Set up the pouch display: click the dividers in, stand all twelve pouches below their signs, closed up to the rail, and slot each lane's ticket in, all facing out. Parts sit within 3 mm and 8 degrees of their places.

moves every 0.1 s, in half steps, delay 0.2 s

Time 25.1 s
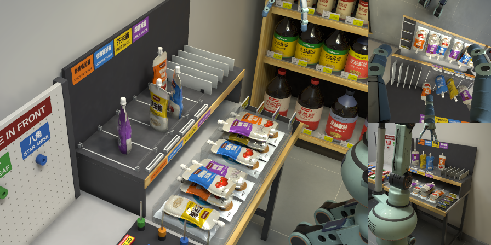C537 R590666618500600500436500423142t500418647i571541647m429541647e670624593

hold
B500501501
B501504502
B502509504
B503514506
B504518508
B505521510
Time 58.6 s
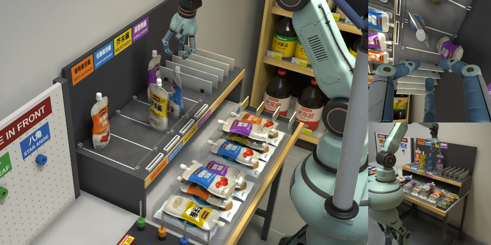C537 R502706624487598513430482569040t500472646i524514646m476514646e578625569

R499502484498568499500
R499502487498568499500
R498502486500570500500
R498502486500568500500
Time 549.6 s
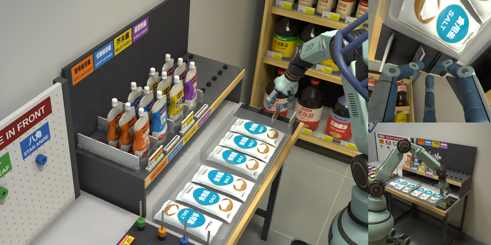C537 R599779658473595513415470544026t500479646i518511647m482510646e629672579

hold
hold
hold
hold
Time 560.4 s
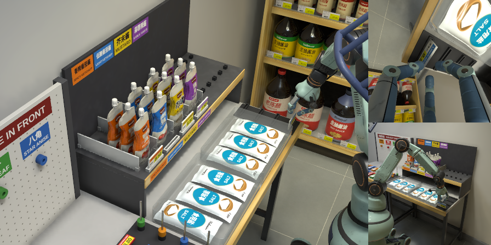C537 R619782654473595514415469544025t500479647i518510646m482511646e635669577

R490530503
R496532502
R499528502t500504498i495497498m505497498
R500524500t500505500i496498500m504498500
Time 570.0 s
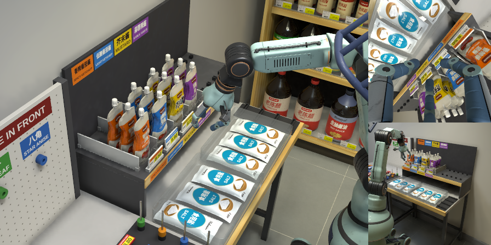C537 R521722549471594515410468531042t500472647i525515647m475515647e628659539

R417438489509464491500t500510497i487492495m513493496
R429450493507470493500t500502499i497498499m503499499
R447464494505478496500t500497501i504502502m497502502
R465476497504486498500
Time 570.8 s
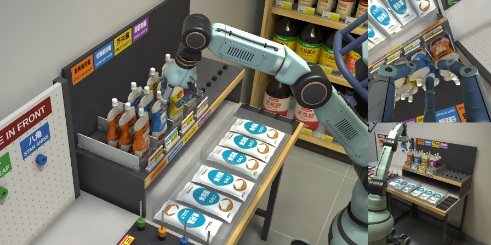C537 R497704546475596513403475494034t500475646i522512646m478513646e591680536

hold
B501500500
R500500500 B509502500
B523506500
B538509500
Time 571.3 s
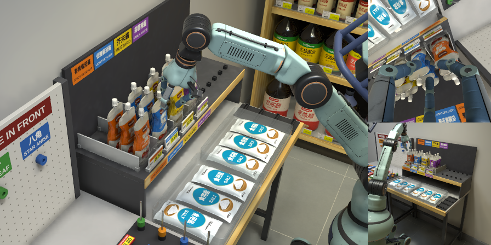C537 R497704546474596513403475494035t500474647i522513647m478513646e591680536

B549512500
B552513500
B547512500
B539509500
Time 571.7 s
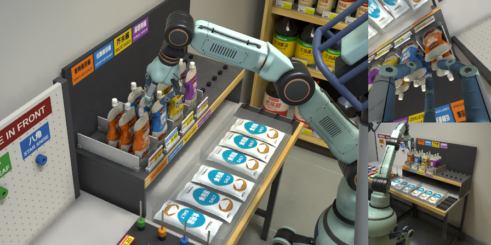C537 R482704549474596513403475494035t500474647i522513647m478513646e577680540

B524506500
hold
hold
hold
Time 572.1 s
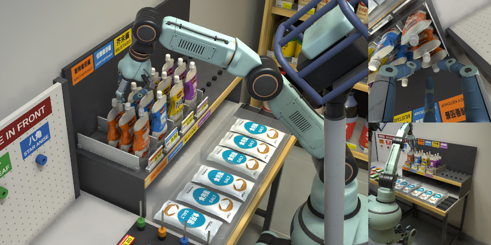C537 R464704554475596513403475494035t500474647i522513647m478513646e560680544

hold
hold
hold
hold
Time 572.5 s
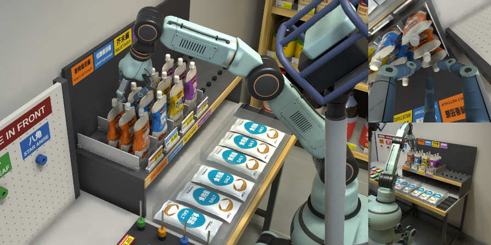C537 R465704553474596513403475494035t500474647i522513647m478513646e560680543

hold
hold
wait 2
R502512501498500496500
R500526503496500492500
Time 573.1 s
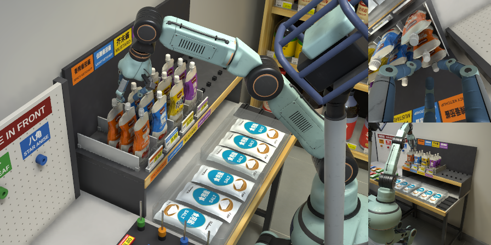C537 R465704553474596513403475494035t500474647i522513647m478513646e560680543

R500530503496500492500
R502526501497500493500
R502522501
R502520501
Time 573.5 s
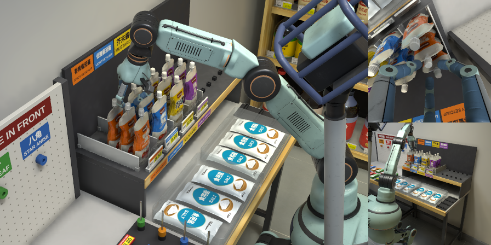C537 R465709553479597511402479494035t500474647i522513647m478513646e559681544

R500516500
R500514500
R500510500
hold
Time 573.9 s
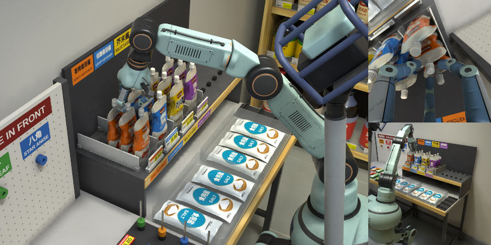C537 R466713553480597511402480495035t500474647i522513647m478513646e560680544

R500500500
Rt500505500i496498500m504497500
hold
Rt500505500i496498500m504497500
Rt500505500i496497500m504498500
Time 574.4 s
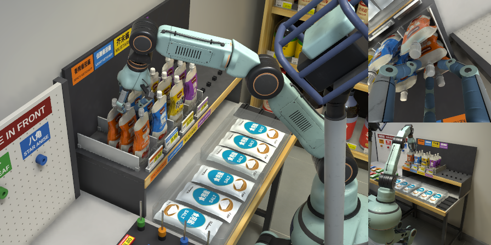C537 R466714553480597511402480495034t500475647i522512647m479513647e560679545

Rt500505500i496497500m504498500
Rt500505500i496497500m504498500
Rt500505500i495498500m504498500
Rt500505500i496498500m504498500
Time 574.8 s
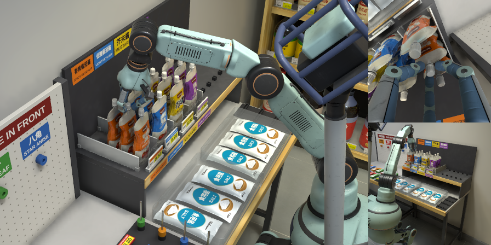C537 R466714553480597511402480495021t500482647i517509647m484509647e560679545

Rt500505500i496498501m505497500
Rt500506500i495497500m505497500
Rt500506499i499500499m506496499
Rt500507499i500501499m507496499
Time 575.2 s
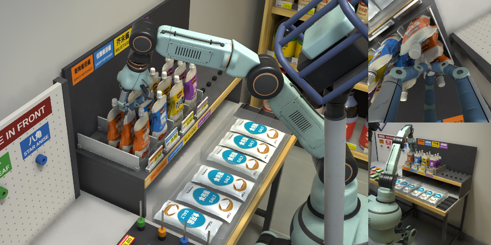C537 R466714553480597511402480494011t500488647i512506647m487508647e560680545

Rt500507499m507496499
Rm507496499
Rt500504498i497499499m505496497
Rt500508496i492496497m510493494
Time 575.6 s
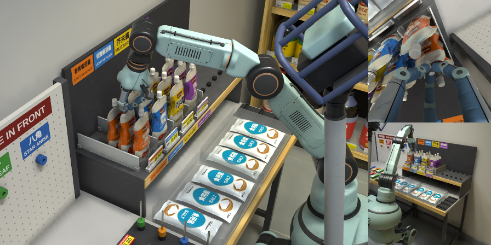C537 R466714553480597511402480494006t500492648i512507647m491506649e560680545

Rt500511494i489494495m512491492
hold
hold
hold
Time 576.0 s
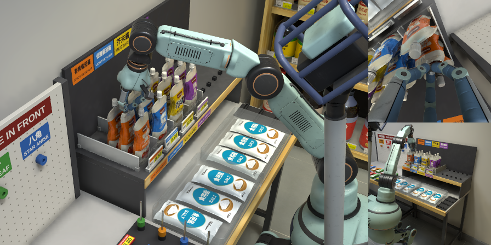C537 R466714553480597511402480494004t500491649i510506647m493507648e560680545

hold
hold
R500498500
hold
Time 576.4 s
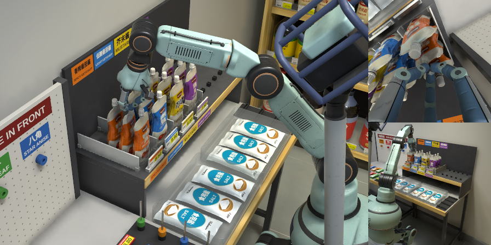C537 R466714553480597511402480494004t500491649i510504646m493506647e560679545

hold
hold
hold
hold
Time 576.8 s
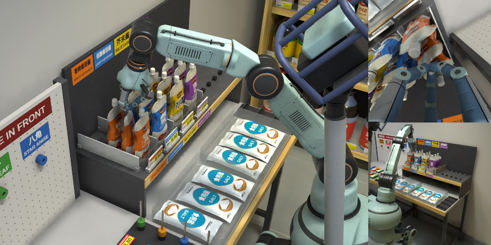C537 R466713553480597511402480495003t500491649i511503646m494507647e560680545

hold
hold
hold
hold
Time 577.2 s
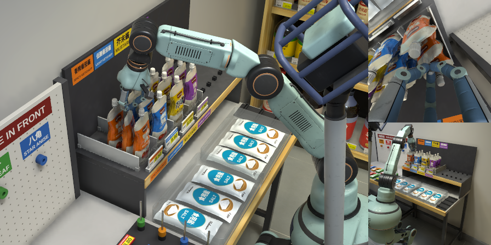C537 R466713553480597511402480495004t500491649i511502646m494506647e560680545

hold
hold
hold
hold
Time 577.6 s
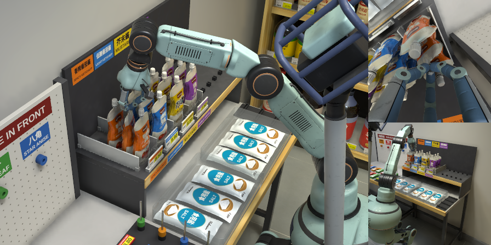C537 R466713553480597511402480495004t500491649i511503646m493506647e560680545

hold
hold
hold
hold
